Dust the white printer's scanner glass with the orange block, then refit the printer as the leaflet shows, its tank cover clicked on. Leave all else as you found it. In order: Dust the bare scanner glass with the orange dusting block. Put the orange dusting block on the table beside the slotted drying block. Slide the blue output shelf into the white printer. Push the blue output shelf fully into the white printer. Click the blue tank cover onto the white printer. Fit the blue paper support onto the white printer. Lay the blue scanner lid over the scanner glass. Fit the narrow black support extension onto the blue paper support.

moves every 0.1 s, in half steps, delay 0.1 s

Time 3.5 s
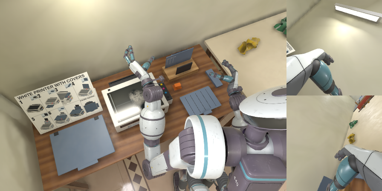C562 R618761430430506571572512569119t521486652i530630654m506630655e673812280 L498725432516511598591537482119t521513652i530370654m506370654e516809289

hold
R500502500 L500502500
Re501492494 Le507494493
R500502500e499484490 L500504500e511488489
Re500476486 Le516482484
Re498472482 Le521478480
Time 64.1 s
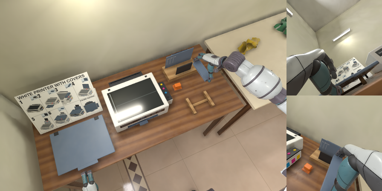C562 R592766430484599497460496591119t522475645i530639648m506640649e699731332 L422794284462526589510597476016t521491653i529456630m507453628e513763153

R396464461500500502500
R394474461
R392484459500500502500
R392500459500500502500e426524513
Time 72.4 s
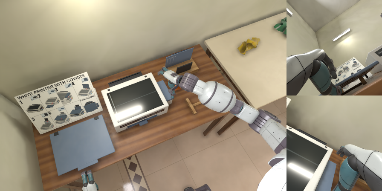C562 R536778409486599502461493592119t521467641i530648641m506649642e658750336 L422794284462526589510597476016t521491653i529456630m507453628e512762152

hold
L502498498
R502500500
hold
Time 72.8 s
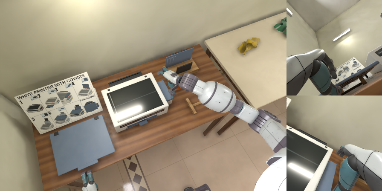C562 R536778409486599502461493592119t521467641i530648641m506649642e658750337 L422794284462526589510597476016t521491653i529456630m507453628e511761153

hold
hold
R506474515498500502500t500501500i500498501m500498501
R514448532496500503500t500505503i500495504m500495504
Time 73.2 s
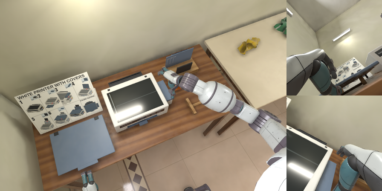C562 R536778409486599502461493592119t521467641i530648641m506649642e658750337 L422794284462526589510597476016t521491653i529456630m507453628e511761152

R524424553495500505500t500508505i500492506m500491506
R528424566493500505500t500510507i500490508m500489508
R534428581493500507500t500509505i500489507m500489507
R539438589493500507500t500505503i500488507m500489506
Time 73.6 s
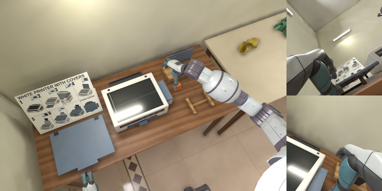C562 R541763420483598498461495592119t521476647i530640648m506639650e659744343 L422794284462526589510597476016t521491653i529456630m507453628e511761152

R542456598493500507500t500503501i500488505m500489503
R544466602495500507500t500504502i500488503m500489502
R545484606495500505500t500507504i500489502m500490501
R547496607495500505500t500509504i500491500m500490500
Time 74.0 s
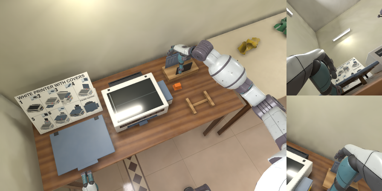C562 R550754441478597493461498592119t521482649i530624655m506625654e659736350 L422794284462526589510597476016t521491653i529456630m507453628e511761152

R545508606495500507500t500511503i500492500m500489500
R546518604495500505500t500511502i500491500m500489500
R542526598495500505500t500509501i500490500m500489500
R534532583t500508500i500489500m500489500
